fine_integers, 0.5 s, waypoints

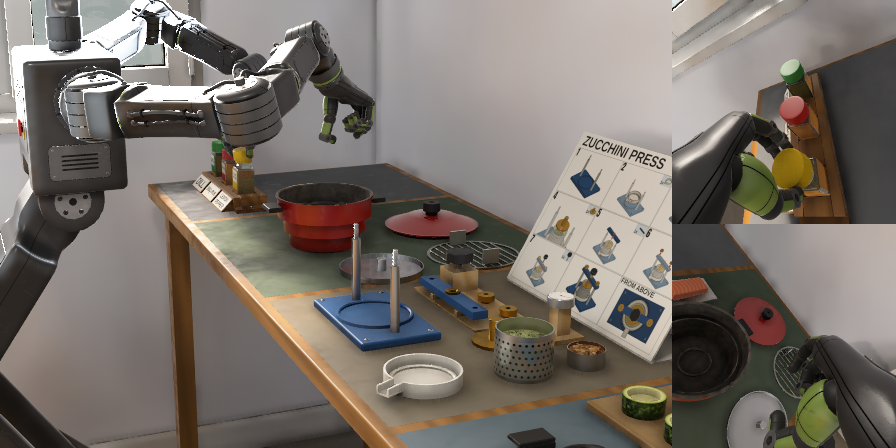R 498 -193 235, 0 1 -100, 92 38 0, 30, tips 16 16 107, 16 78 107, 6 43 75, -10 40 66, -21 39 59. L 437 316 130, 12 0 -99, 35 -94 4, 39, tips 15 -19 124, 24 -73 126, 6 -71 126, -11 -43 56, -22 -42 51. Base. Camera -197 -1999 611, 34 90 -27, 94 -35 -1
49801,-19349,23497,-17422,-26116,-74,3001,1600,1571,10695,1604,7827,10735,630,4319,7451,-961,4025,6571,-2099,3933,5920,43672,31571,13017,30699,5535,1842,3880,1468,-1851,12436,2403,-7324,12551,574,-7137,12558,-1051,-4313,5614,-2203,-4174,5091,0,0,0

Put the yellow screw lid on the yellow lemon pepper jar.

49837,-19398,23489,-17513,-26050,-46,3015,1594,1512,10670,1576,7848,10714,632,4320,7461,-985,4021,6515,-2154,3940,5848,43742,31758,12617,30795,5568,731,2417,1554,-3094,12233,2297,-6520,12476,573,-6619,12430,-981,-4259,5580,-2118,-4066,5233,20,15,2
